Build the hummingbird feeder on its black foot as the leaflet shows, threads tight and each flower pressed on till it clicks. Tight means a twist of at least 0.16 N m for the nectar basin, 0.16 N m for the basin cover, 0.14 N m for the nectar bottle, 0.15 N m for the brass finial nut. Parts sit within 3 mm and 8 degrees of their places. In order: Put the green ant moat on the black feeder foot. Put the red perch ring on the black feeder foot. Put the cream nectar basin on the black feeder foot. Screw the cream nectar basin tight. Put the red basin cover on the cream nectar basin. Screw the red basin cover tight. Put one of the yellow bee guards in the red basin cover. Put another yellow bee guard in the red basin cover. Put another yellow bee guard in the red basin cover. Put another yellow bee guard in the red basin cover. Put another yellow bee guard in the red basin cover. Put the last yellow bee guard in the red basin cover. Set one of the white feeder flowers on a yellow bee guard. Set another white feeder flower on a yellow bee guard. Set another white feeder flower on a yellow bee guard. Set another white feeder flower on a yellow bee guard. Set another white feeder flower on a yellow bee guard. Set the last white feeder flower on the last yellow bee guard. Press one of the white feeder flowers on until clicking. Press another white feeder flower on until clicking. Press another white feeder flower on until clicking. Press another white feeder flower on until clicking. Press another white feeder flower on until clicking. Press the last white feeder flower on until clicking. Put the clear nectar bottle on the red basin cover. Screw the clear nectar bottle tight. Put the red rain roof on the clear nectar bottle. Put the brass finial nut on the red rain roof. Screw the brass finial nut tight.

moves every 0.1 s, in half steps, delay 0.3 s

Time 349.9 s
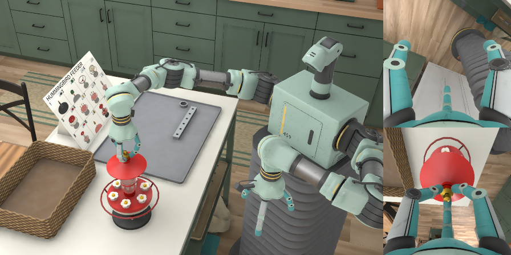C539 R446761539500600500568500426019t500482645i516509645m485509645e483715598 L556757475500600500435500576142t500582647i571459647m429459647e616710441

R503498501500578500500
hold
hold
hold
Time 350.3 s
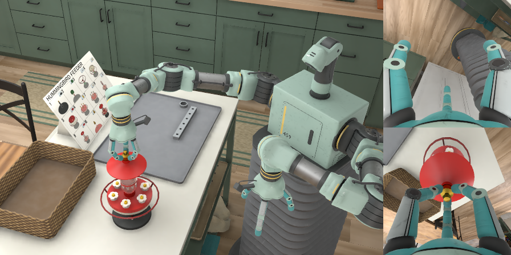C539 R445761539500600500498500400019t500482645i516509645m486509645e482718598 L556757475500600500435500576142t500582647i571459647m429459647e616710441

hold
Rt500510496i487493493m512491493
R503496503t500503499i495498498m504497498
Rt500499500i501500500m499500500
R503494503500498500500t500498500i502501500m498501500
R503496501500488500500t500497500i502501500m498501500
R503498501500472500500t500496500i503502500m497502500
